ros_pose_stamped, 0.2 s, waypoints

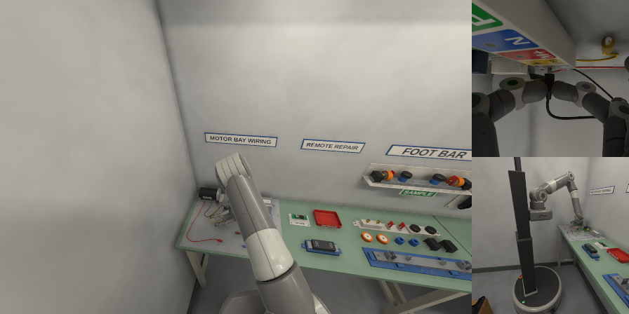R 625 140 894, 53 65 -55, -77 64 1, 4, tips 0 -16 159, 30 94 177, 0 12 161, -30 94 176. Base. Camera 26 146 1741, 80 -10 -60, -12 -99 0
pose: {position: {x: 0.6247, y: 0.1403, z: 0.8940}, orientation: {x: -0.371, y: 0.797, z: 0.205, w: 0.431}}
gripper: {position: 0.0040}
thumb: {thumb_x: 0.0000, thumb_y: -0.0157, thumb_z: 0.1588}
index: {index_x: 0.0303, index_y: 0.0941, index_z: 0.1766}
middle: {middle_x: 0.0000, middle_y: 0.0116, middle_z: 0.1612}
ring: {ring_x: -0.0303, ring_y: 0.0941, ring_z: 0.1761}
base: {forward: 0.0000, left: 0.0000, turn_left: 0.000}

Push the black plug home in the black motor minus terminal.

pose: {position: {x: 0.6247, y: 0.1394, z: 0.8899}, orientation: {x: -0.370, y: 0.798, z: 0.205, w: 0.429}}
gripper: {position: 0.0000}
thumb: {thumb_x: 0.0000, thumb_y: 0.0053, thumb_z: 0.1438}
index: {index_x: 0.0303, index_y: 0.0942, index_z: 0.1765}
middle: {middle_x: 0.0000, middle_y: -0.0214, middle_z: 0.1362}
ring: {ring_x: -0.0303, ring_y: 0.0940, ring_z: 0.1760}
base: {forward: 0.0001, left: 0.0000, turn_left: 0.000}
